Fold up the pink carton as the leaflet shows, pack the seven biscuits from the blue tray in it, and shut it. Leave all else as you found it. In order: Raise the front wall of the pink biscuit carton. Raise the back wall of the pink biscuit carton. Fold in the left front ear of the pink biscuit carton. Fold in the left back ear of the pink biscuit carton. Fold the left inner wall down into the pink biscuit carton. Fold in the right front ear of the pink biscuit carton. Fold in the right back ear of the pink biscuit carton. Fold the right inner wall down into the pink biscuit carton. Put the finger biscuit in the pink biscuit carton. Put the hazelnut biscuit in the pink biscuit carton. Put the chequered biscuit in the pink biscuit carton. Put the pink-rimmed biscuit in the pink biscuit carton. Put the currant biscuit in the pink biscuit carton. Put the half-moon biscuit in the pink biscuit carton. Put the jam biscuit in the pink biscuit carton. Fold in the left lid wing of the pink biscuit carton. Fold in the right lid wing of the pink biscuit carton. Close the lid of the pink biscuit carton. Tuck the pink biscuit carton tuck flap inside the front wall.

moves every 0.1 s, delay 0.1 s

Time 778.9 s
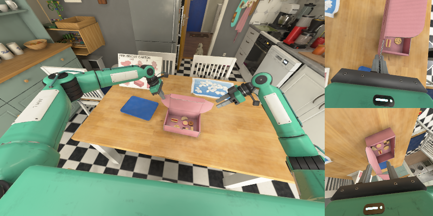C549 R579619363441580509470488405045e632613276 L501632389547588492477504403002e402570338 E506549

R506495502508494486500
R504498511506496489500
R502501518504497493500
R500501515502498497500
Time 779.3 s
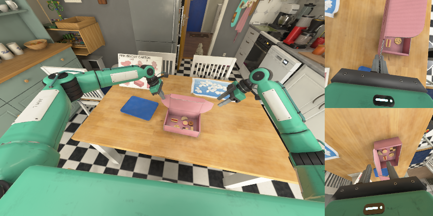C549 R581618368454588513476502403045e632610281 L501632389547588492477504403002e402570338 E506549

R499500507501499499500
R499499502501500499500
hold
hold
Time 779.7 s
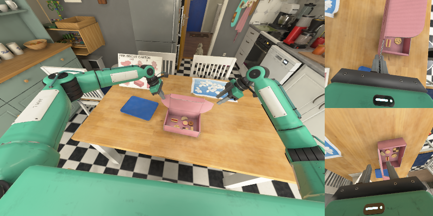C549 R581618371455588514477504403045e631609282 L501632389547588492477504403002e402570338 E506549

hold
R492513499502500500485
R485526499504500499500
R482530499505500499500
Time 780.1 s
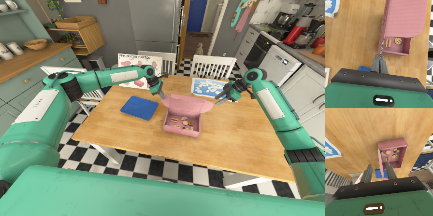C549 R578624371456588517477507403030e630612280 L501632389547588492477504403002e401570338 E506549

R483527499505500499500
R489516499
hold
R500499499501500500500
